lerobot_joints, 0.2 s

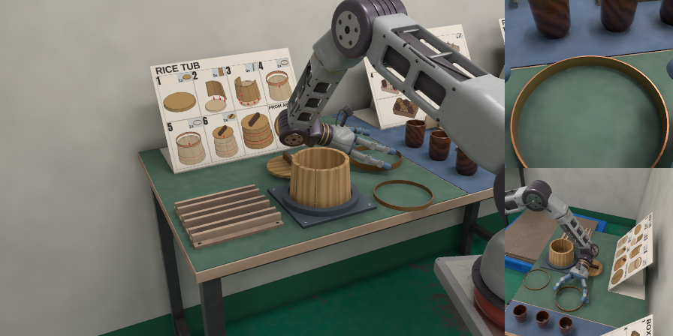R joints 63 61 82 -65 82 -125, 368 -621 38, -91 -19 -36, -20 98 0, 123, tips 19 -69 146, 18 69 147, -18 88 140, -18 -88 140. Torso joints 360. Camera 723 543 562, -1 -90 -44, -100 4 -5
{"j1.pos": 62.6, "j2.pos": 61.4, "j3.pos": 82.2, "j4.pos": -64.8, "j5.pos": 81.8, "j6.pos": -125.4, "grip.pos": 97, "thumb_x.pos": 18.6, "thumb_y.pos": -69.3, "thumb_z.pos": 146.5, "index_x.pos": 18.4, "index_y.pos": 69.4, "index_z.pos": 146.8, "middle_x.pos": -18.4, "middle_y.pos": 87.8, "middle_z.pos": 140.2, "ring_x.pos": -18.4, "ring_y.pos": -87.9, "ring_z.pos": 140.0, "t1.pos": 360.3}

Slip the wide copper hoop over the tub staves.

{"j1.pos": 62.6, "j2.pos": 62.2, "j3.pos": 81.8, "j4.pos": -64.9, "j5.pos": 81.5, "j6.pos": -125.0, "grip.pos": 97, "thumb_x.pos": 18.6, "thumb_y.pos": -69.9, "thumb_z.pos": 146.5, "index_x.pos": 18.4, "index_y.pos": 69.1, "index_z.pos": 146.1, "middle_x.pos": -18.4, "middle_y.pos": 87.3, "middle_z.pos": 139.5, "ring_x.pos": -18.4, "ring_y.pos": -87.5, "ring_z.pos": 139.9, "t1.pos": 360.3}
